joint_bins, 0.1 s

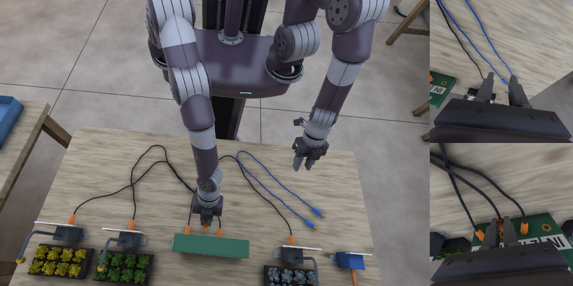R joints -25 46 63 41 -48 13 69, 531 -12 61, 40 0 -92, -1 100 0, 14. L joints 28 -17 89 95 -48 -8 32, 324 303 157, 33 6 -94, -20 98 -1, 34. Torso joints 882. Base. Camera 646 -4 891, -45 -1 -89, -10 99 4

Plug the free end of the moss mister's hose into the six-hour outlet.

130 132 122 130 131 128 124 0 128 128 128 128 128 128 128 92 128 128 128 128
